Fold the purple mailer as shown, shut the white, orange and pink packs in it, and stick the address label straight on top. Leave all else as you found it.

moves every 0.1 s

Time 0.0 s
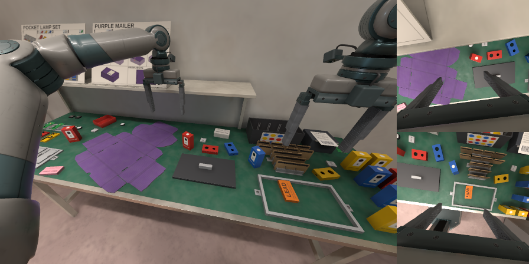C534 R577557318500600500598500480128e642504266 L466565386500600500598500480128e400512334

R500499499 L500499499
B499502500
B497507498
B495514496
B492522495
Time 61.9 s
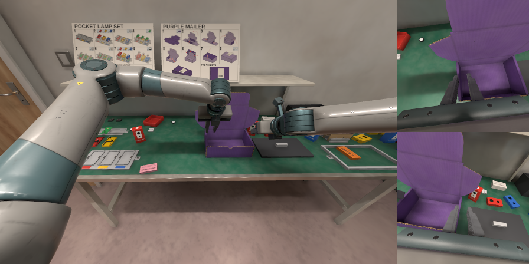C534 R570591385497565576600500504026e634516284 L516591389499587550600499504026e432522347

R501499499 B505446527
B506439531
L500500500 B507434533
B508431534
B508430535
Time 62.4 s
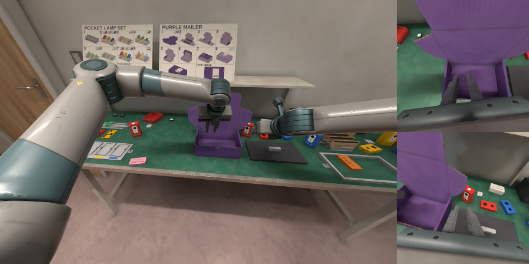C534 R570590385497565576600500504026e632516284 L515591389498587550600500504026e430522348

B508430535
B507431534
B507433533
B506437531
B506443528
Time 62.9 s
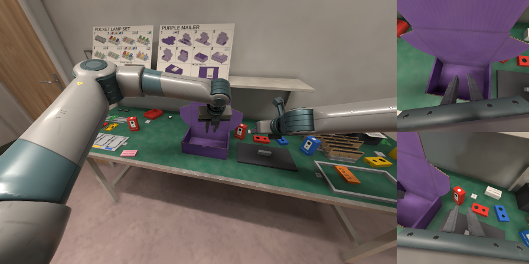C534 R570591385497565576600501504026e632516284 L515591389498587550600500504026e430522348

B505451524
B504459521
B503468516
B502478511
B501488506
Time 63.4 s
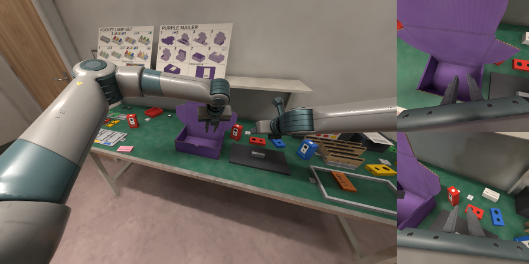C534 R570591385497565576600501504026e634515285 L515591389498587550600500504026e431522347

hold
hold
hold
hold
hold
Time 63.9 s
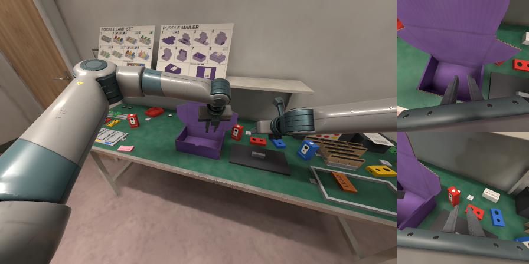C534 R570591385497565576600500504026e635516285 L515591389498587550600500504026e432522346

hold
hold
hold
R516505516497507500512 L476500498497507503500
R533510534495514499540 L453502497494514506506
R545515547494518499500e486516524 L438503497492520508500
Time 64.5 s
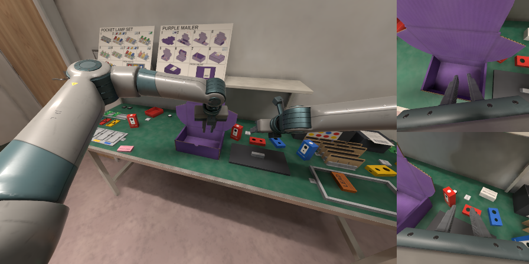C534 R575592390502566575600501497058e633516287 L509591389499588548600503497028e425522346

R545515549495517499536e486522526 L438504497492522508510
R544514546496516500500e485521525 L443503497492523508500
R543513543497516500521e482517525 L445503496492523508505
R541512541499515500500e479516526 L445503496493522508500
R540512541500515500505e478518526 L443503497493522508505
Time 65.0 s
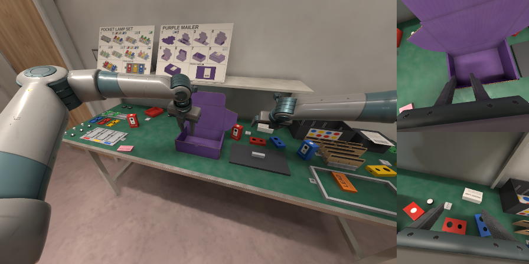C534 R594599409519571567596499474115e627523297 L484593388503593537592512464043e401525339

R540511542501514500500e477521527 L443504497494523508500
R537511539501513500500e477521525 L443503498494523507505
R522505523 L444503498494524507500
R506500505501502500500 L444503498495523507506
R497497495 L444503497495524507500e466509478
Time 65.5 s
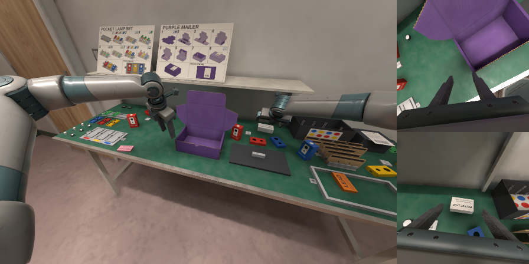C534 R606603422529571564591500459120e621528304 L460595387504596528573516434059e382529330

R497497494 L445503497495523507509
L446503498495524507500
L446504499495524507500
L445504498494524507500
L445503498494523506500e481509484
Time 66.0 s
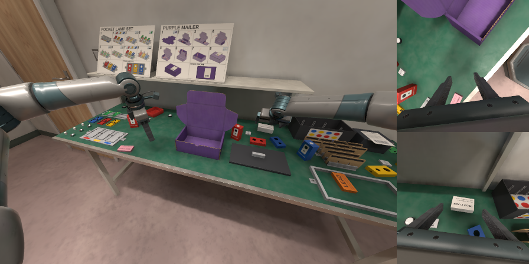C534 R606602421528571565592500460120e622528304 L437597387503598519544516411068e368534320

L446502498493523506500e484505485
L446503498493523505500
L445503498492523505500
L445503498491523504500
L449502498491521503500
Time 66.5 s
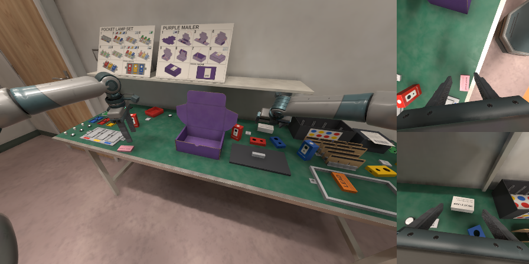C534 R606602421528571565592500461120e622528304 L413599387501600507510507401068e361537314

L458502498492518502500
L473501498495511501500
L487500499
hold
hold
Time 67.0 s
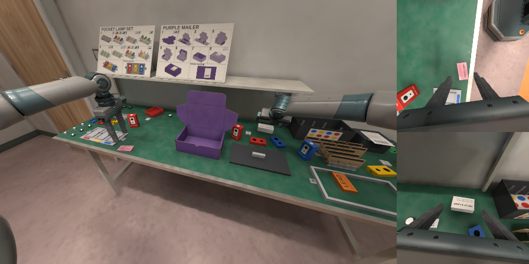C534 R606602421528571565592500460120e622528304 L402600387501600500494500400068e360539312

hold
hold
hold
R502499498 L502498499
L503497498
hold
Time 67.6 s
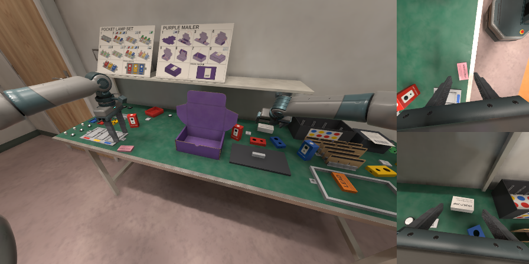C534 R606602421528571565592500460120e622528304 L402599387500600500494500400068e360539313

hold
hold
R507514515
R513529529
R516537536500501500500
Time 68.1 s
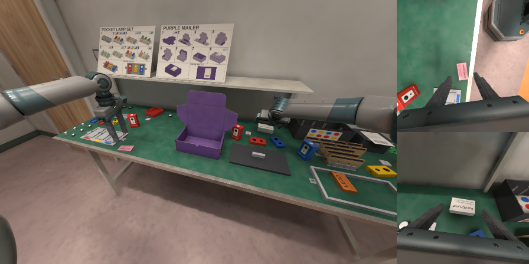C534 R608608427528571564592500460120e620532307 L402599387500600500494500400068e360538313

R515532532
R511520523
R508511515501500500460
R505505506501500499460e490509507
R501502500501500500460
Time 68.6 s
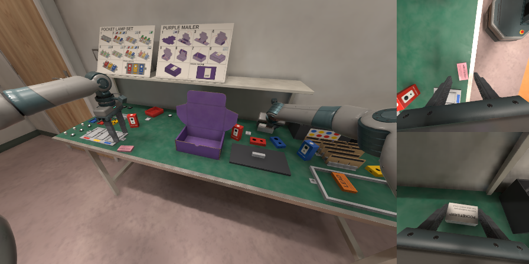C534 R612615436529571564592500460090e613542313 L402599387500600500494500400068e360538313

hold
R500501497 L501499500
R500501498500500500500 Le503497503
R500501498500500500490
R500501498500500500490
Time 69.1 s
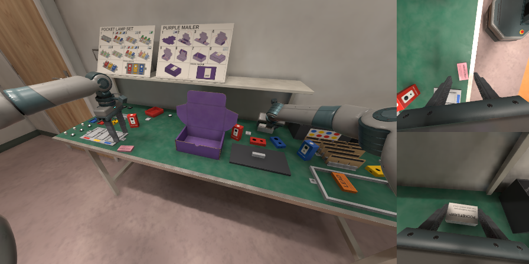C534 R612615435529571565592500460090e613542312 L402599387500600500494500400068e360538313

R500501498500500500490
hold
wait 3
R494486480498500498500
R487471463495500496500
R481458448492499494500e513454482
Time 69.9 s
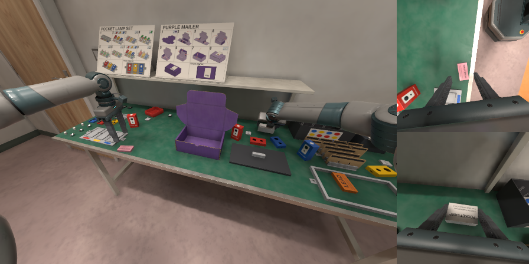C534 R609610428531571563592496460090e616537310 L402600387500600500494500400068e360538312

R476455443489499494500e506452483
R471459442488499494500e500454485
R466463444489499495500e496458487
R461466447490499496500e492462490
R457468449492499497500e489466492
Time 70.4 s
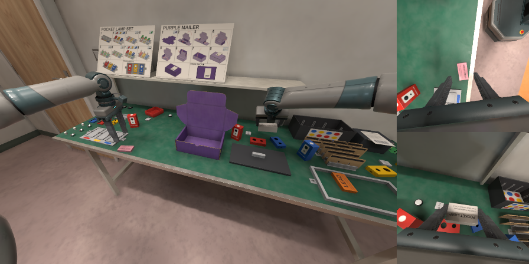C534 R595594406535577553592483463090e617518303 L402599387500600500494500400068e360538313

R452469452493499498500e484468495
R449470455494499499500e480470497
R444472460e475472500
R441474464496499500500e470475503
R437477469e466479507
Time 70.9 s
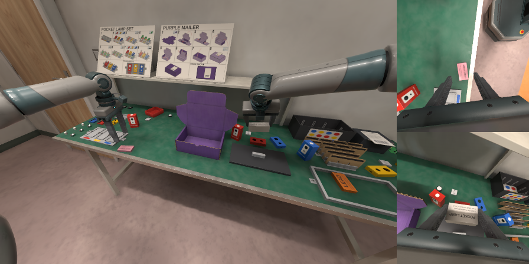C534 R572583389535580548592480466090e610504301 L402599387500600500494500400068e360538313

R434479474499499501500e462482509
R430484481501499503500e458486512
R429488488502498503500e455490514
R429495497504498504500e454498518
R431503504505498505500e453504520
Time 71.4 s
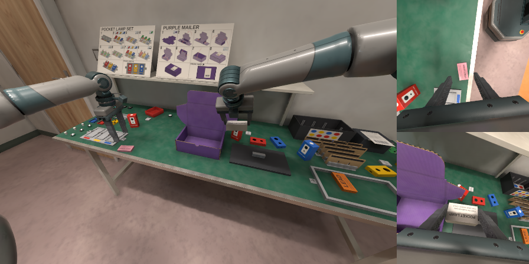C534 R543577384532580551593484467090e592498305 L403599387500600500494500400068e361538313

R434514513508498505500e454513522
R438524519509497506500e455520524
R444534523510497505500
R452543525511498506500
R461551524511498505500
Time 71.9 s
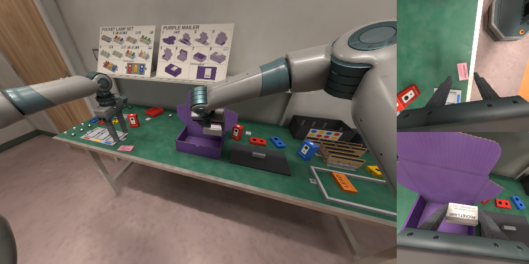C534 R518591393525575561595495468090e574506315 L403600387500600500494500400068e361538313

R471556522511498504500e473544522
R484554517e480541518
R495549511e488536514
R503539507e496530511
R505530504e498524508
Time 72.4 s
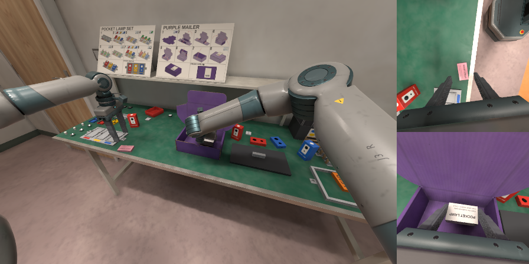C534 R513612399522570567595500469090e566522323 L403599387500600500494500400068e361538313

R504517502e499516505
R502508500e499508502
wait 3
R501499499
hold
hold
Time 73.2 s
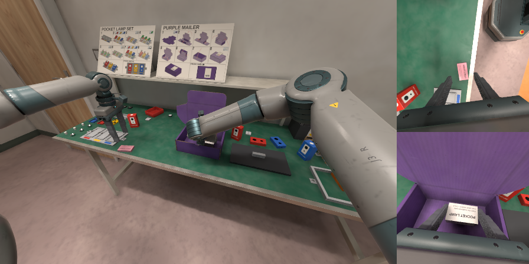C534 R513614400522570568595500470090e566524324 L403599387500600500494500400068e361538313

hold
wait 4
L500503499
L499523499
R500495498500500500512 L498544498
R499477493 L498553498
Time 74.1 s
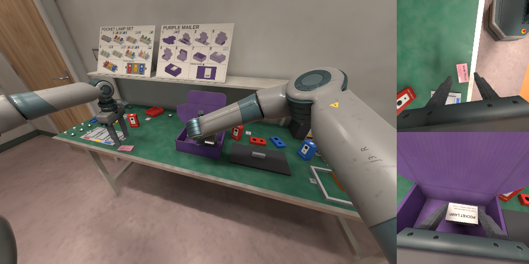C534 R513614400522571567595500470102e566524324 L402608387500600500494500400068e360540313

R500456488500501499500e502471490 L499547499
R511440480500504494500e498458485 L500532498
R526439474499508488495e495455482 L501519498501501500473
R543454469497509486500e503462483 L501509498
R557472467495510488490e517472485 L501503499500500500460
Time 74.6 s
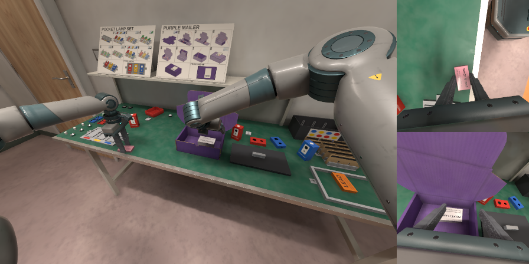C534 R522593391535568564592488463102e567508318 L402620387500600500493500400039e360546313

R567489466494509492500e534481486 L501500499500500500460
R570499467493507495482e544488486
R570504468493505498500e551492485 L501500499
R569507468492505500500e555495483
R569507468492504501500e559497480
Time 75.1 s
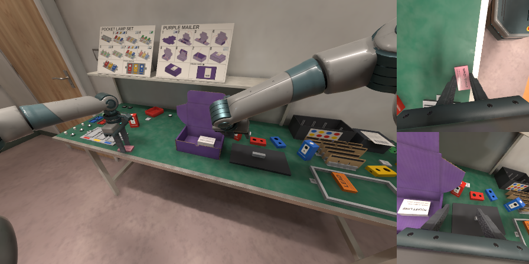C534 R550592377543572554588480457084e585501310 L402620387500600500493500400038e359546313

R568508469492503502493e562499476
R568508469492502504500e565502471
R567507469492501505500e567504465
R567506469492500506500e570509460
R566506470492499506496e576523457
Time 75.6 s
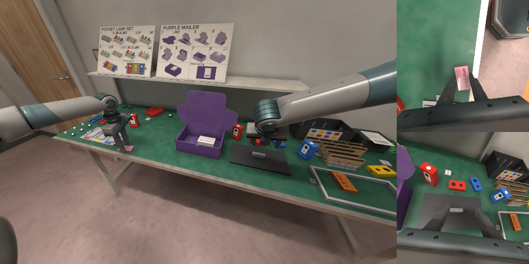C534 R578595364539580545589480458073e614502296 L402620387500600500493500400038e359546313

R566506470493498507500
R565506470493498508500
R565506470493497508500e568536440
R564505470493496508500e561538437
R565505469493496508500e553536435
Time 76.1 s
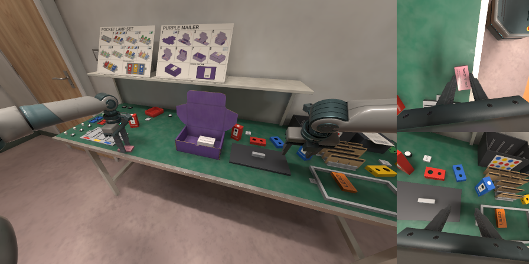C534 R606598352527589538592487464073e644515272 L402620387500600500493500400038e359546313

R565504470493496508500
R564503470493496508500
R564504469493495508500e532539440
R565505469493495508500
R564506469494496508500
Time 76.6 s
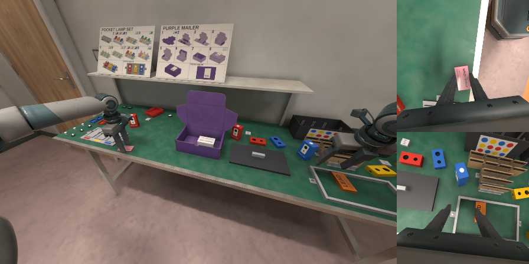C534 R633600339513595530596496472073e661531244 L402620387500600500493500400038e359546313

R559506471494496506500
R551506474495497505500
R534504482
R517501491
hold
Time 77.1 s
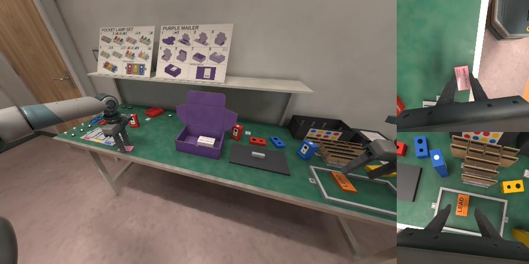C534 R649603331506597525597501475073e664540231 L402620387500600500493500400038e359546313

hold
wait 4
R499499500
hold
hold
hold
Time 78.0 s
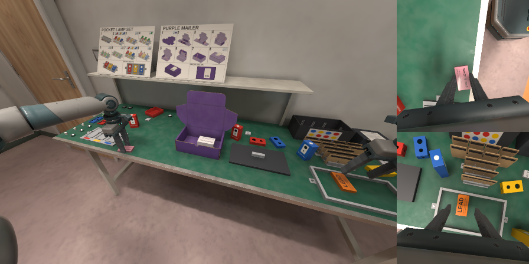C534 R649602331506597525597500475073e664539231 L402620387500600500493500400038e359546313

R499499499 L507477499501501501500
L516455499503502501500e505482503
L532443499505503502500e510475507
L546447498506504502500e516475513
L557458497505504502500e522477519
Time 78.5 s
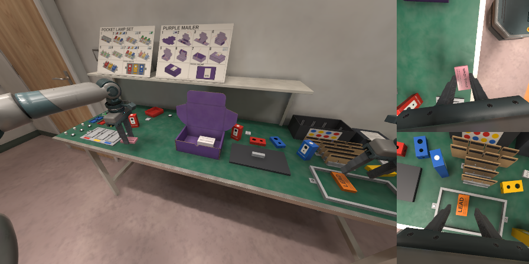C534 R649602331507597525597500475073e664539231 L413603387498600506490506401038e361539315

L563466497505504501500
L567473497505504500500
L570478498506504500500
L571483498506504499500e536483527
L572487498505505498500e538485527
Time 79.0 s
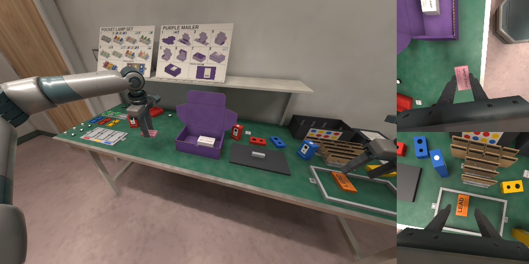C534 R649602331507597525597500475073e664539231 L442593386498599514484514402038e373531325

L572491498504505497500e541486527
L573494499504505497500
L573497500504505497500
L573500501503505497500
L572505503499506496500e554499527
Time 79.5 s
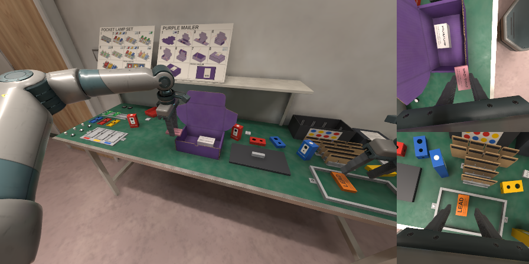C534 R649602331507597525597500475073e664539231 L473591386502598519477519404038e392526336

L567513507494507497500
L549530514488507500500
L526546520484506504500
L506559518486503504500
L496561512491502503500e522535513
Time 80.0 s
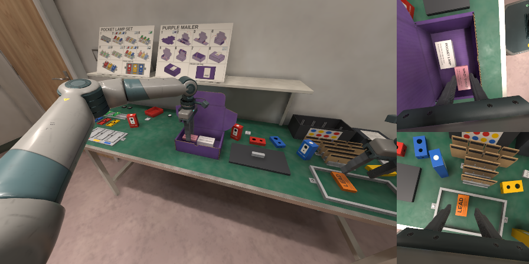C534 R649602331506597525597500475073e664539230 L489608392500600500469500405038e415534347

L494550503e507525506
L495534499501500500500e500518503
L497521497e498512501
hold
hold
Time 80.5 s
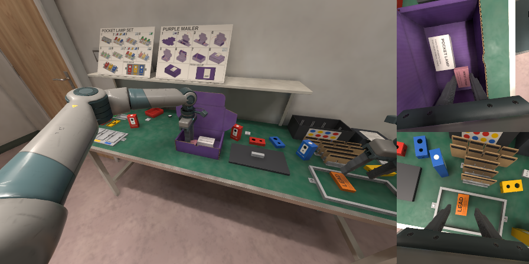C534 R649602331506596525597500475073e664540232 L488616394501600501470501405038e416540349

hold
hold
hold
L498501498
L498491497
L497492495
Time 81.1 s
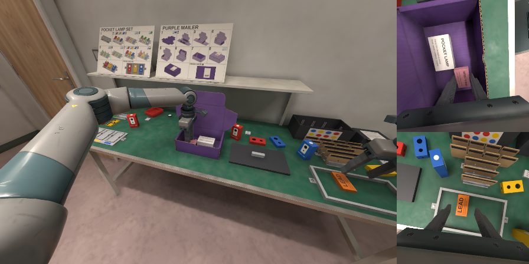C534 R649602331506597525597500475073e664539231 L488616393500600499469500405038e416540348

L496496493
L497502494
L498507497
L499510500
L499510500
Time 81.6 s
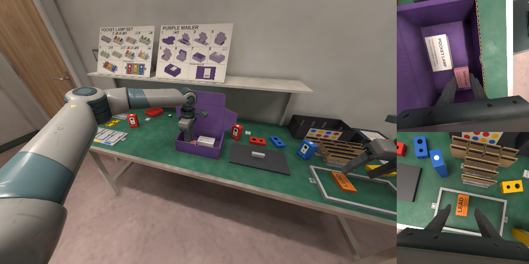C534 R649602331506597525597500475073e664539231 L488617391500600500469500405038e415540348

L499511500
L498512500
hold
hold
hold
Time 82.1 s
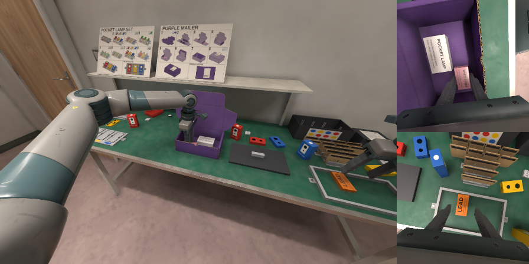C534 R649602331506597525597500475073e664539231 L488619391500600500469500405038e415542348

hold
L499499499500500500500
hold
hold
hold
R500522504
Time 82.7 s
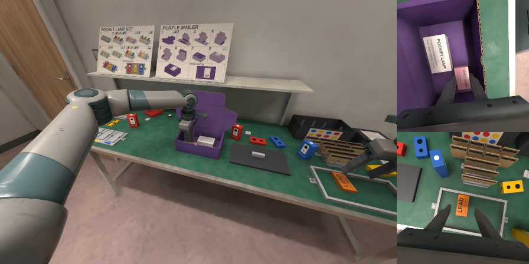C534 R649602331506597525597500475073e664539231 L488619391500600500469500405038e415541348

R500544509 L499496500500500500510
R501553511 L498478500
R502542511500500500471 L497457501
R501523505 L490439502502500498500e491469492
R499509500501500500460 L481433505504500497500
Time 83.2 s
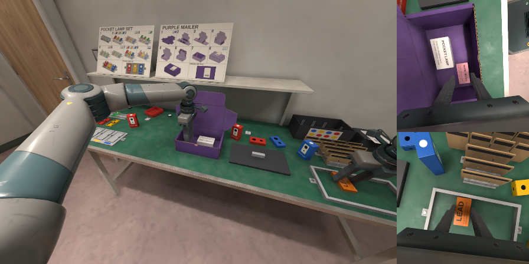C534 R650619335506597524597500475045e664543235 L487607391500600500469500405048e414536347

R498501498501500500460 L467438513507500496500
R498501498500500500490 L457448520508500496500
R499502498500500500490 L451459528508500497500
R499502499500500500490 L450467532508500498500
L451474538507500498500e481496491
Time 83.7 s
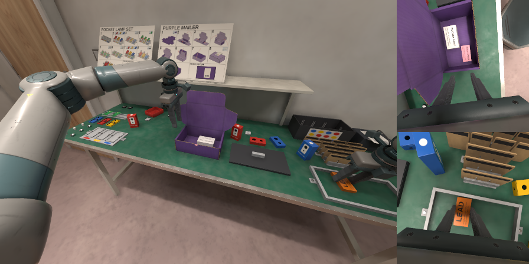C534 R650619335506597525597500475043e664543235 L471586401506599511469512406048e401528341

L454480542506500499500e490497495
L464484549503501497500e506500503
L478484552501502494500e523503512
L504481544498502490500e538501516
R499501498 L525478531496501487500
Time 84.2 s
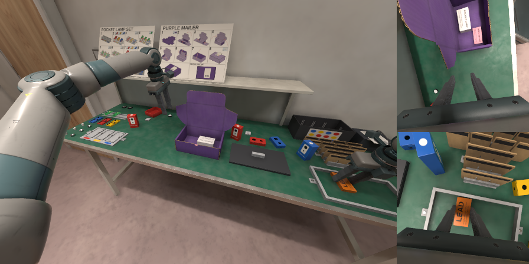C534 R650619335506597525597500475043e664543235 L458578421513598514469517407048e403528342

L528482516497501490500
L518489506
hold
hold
hold
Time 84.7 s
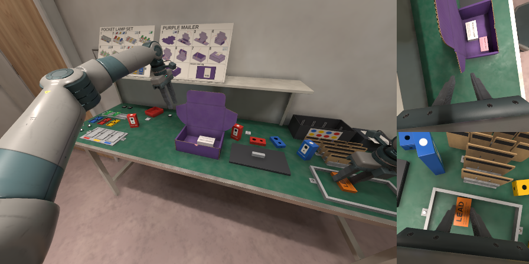C534 R650619335506597525597500475043e664543235 L465574425521597511469517406048e412527344

hold
hold
hold
L498499499
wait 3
R488480498e499491501
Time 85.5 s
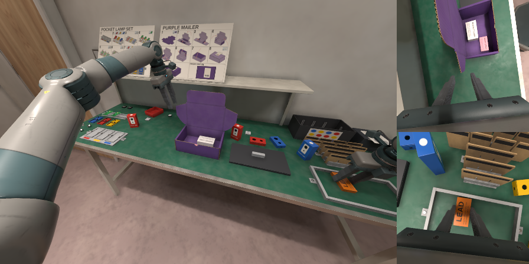C534 R650619335506597525597500475043e664543235 L465573425521597511469517406048e411527344

R475460499501501500500e497483505
R458449504e494476515
R447454510500501500500e491474528
R439464515500501500500e487472539
R435471519500501500500e483470546 L499500500
